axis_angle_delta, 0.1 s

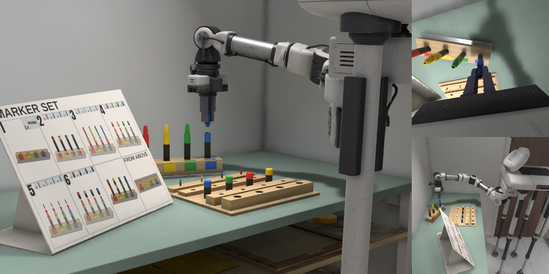R 835 -115 159, -1 1 -100, -1 -100 -1, 12. Base. Camera -597 1136 429, 74 -65 -17, -66 -76 1

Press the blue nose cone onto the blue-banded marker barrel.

position: 0.0 0.0 -1.0; rotation: -0.48 -0.87 0.12 0.2; gripper: 0.0
base: 0.0 0.0 0.0
